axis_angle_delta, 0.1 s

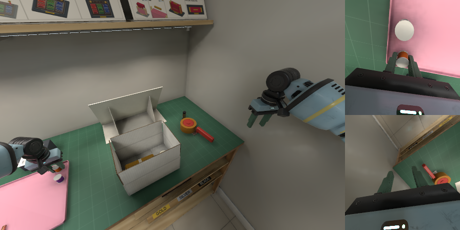R 530 -400 245, 3 0 -100, -8 100 0, 50. L 499 551 21, 12 5 -99, -45 89 -1, 29. Base. Camera 135 -5 626, 78 -4 -62, -6 -100 0

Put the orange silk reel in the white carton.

left position: 0.0 0.0 0.7; gripper: 0.0
base: 0.0 0.0 0.0
